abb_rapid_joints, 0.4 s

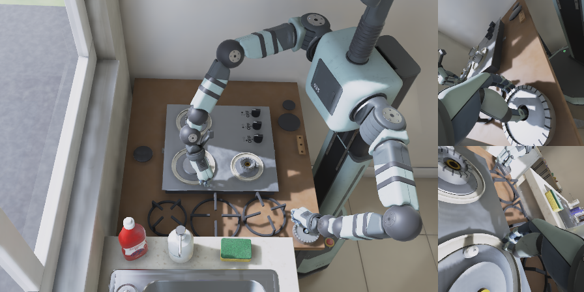R joints 92 3 32 62 0 -37 -100, 518 -7 59, 0 -7 -100, -18 98 -7, 0, tips 12 36 104, 20 44 106, 5 44 105, -8 36 47. L joints 101 68 12 121 0 -4 -140, 251 252 18, -1 0 -100, -18 98 0, 46, tips 12 -10 105, 20 -69 105, 5 -69 105, -8 -34 55. Torso joints 824. Base. Camera 853 742 1429, -26 -52 -81, -93 37 6
T_ROB_R: MoveAbsJ [92.2,3.0,32.5,61.9,0.0,-37.5,-99.6], vmax, fine, tool0;
T_ROB_R: g_MoveTo 0.0;
T_ROB_R: Set_thumb [12.4,36.2,103.9];
T_ROB_R: Set_index [19.7,44.0,105.5];
T_ROB_R: Set_middle [5.2,44.3,104.9];
T_ROB_R: Set_ring [-8.3,36.5,46.8];
T_ROB_L: MoveAbsJ [101.4,67.8,11.6,120.6,-0.2,-4.1,-140.1], vmax, fine, tool0;
T_ROB_L: g_MoveTo 46.1;
T_ROB_L: Set_thumb [12.1,-9.9,104.8];
T_ROB_L: Set_index [20.0,-68.5,105.3];
T_ROB_L: Set_middle [5.3,-68.7,105.0];
T_ROB_L: Set_ring [-8.1,-33.9,55.1];
Set_torso [824.1];
Set_base [0.0,0.0,0.0];

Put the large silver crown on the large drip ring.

T_ROB_R: MoveAbsJ [92.0,3.0,32.5,61.8,-0.1,-37.5,-99.6], vmax, fine, tool0;
T_ROB_R: Set_thumb [20.9,77.0,73.0];
T_ROB_R: Set_index [13.7,20.0,90.5];
T_ROB_R: Set_middle [3.2,23.5,90.0];
T_ROB_R: Set_ring [-8.3,36.6,46.8];
T_ROB_L: MoveAbsJ [101.5,67.9,11.6,120.6,-0.1,-4.0,-140.2], vmax, fine, tool0;
T_ROB_L: g_MoveTo 34.3;
T_ROB_L: Set_thumb [13.1,-17.0,104.8];
T_ROB_L: Set_index [20.0,-63.5,105.3];
T_ROB_L: Set_middle [5.3,-63.7,105.0];
T_ROB_L: Set_ring [-8.1,-33.9,54.5];
Set_base [0.1,0.0,0.0];
